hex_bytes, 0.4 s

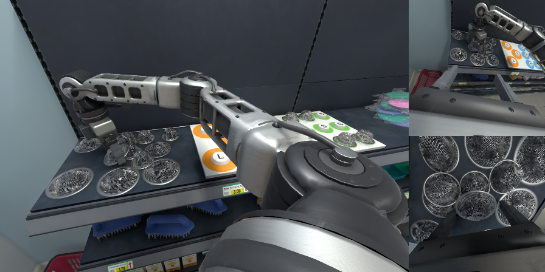R -279 326 409, 10 99 1, 70 -7 -71, 100. L -280 124 93, 7 57 82, 99 -12 0, 83. Base. Head -58 33. Camera 1371, 0 54 84, 100 0 0

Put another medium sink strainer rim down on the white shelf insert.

81481179D8008008004658008008008008008003E5800800800800800
